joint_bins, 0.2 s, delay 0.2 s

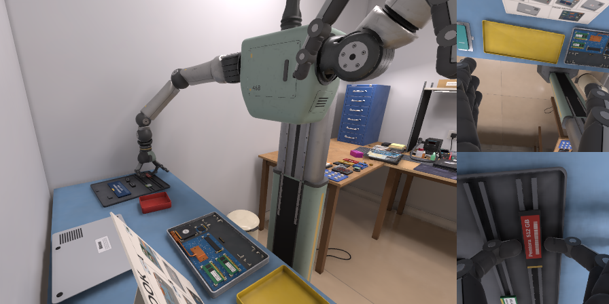R joints 73 80 -122 77 -43 7 -93, 331 -640 12, -1 0 -100, -100 -5 2, 25, tips 0 -22 129, 23 102 129, 0 20 131, -23 102 129. L joints -5 138 21 117 -74 47 -135, 412 362 514, 0 0 -100, 0 -100 0, 126, tips 0 76 145, 23 -74 147, 0 -74 147, -23 -74 147. Torso joints 852. Base. Camera 690 464 482, -62 -73 -28, -77 64 3

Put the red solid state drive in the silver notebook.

128 128 128 128 128 128 128 3 128 130 128 128 128 128 128 125 128 128 128 128 128 128 128 128 128 128 128 255 128 128 128 128 128 128 128 128 128 128 128 128 128 128 128 128
